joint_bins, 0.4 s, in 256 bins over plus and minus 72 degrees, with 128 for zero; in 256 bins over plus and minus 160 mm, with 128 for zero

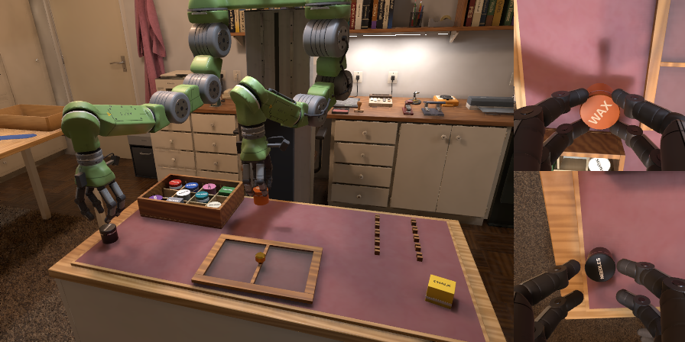R joints 11 25 44 34 133 130 33, 618 -302 912, 0 0 -100, 2 100 0, 37, tips 19 -27 146, 18 26 147, -18 26 146, -18 -26 146. L joints -21 -24 83 56 106 159 -49, 444 79 946, 0 8 -100, 100 4 1, 22, tips 19 19 146, 18 -19 146, -18 -18 146, -18 19 146. Torso joints 716. Base. Camera 1261 340 1374, -87 -29 -40, -30 95 -3

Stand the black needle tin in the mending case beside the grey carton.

128 128 125 131 128 129 128 75 128 128 128 128 128 128 128 128 128 128 128 128 101 140 125 115 132 123 161 15 128 128 128 128 128 128 128 128 128 128 128 128 130 128 128 128
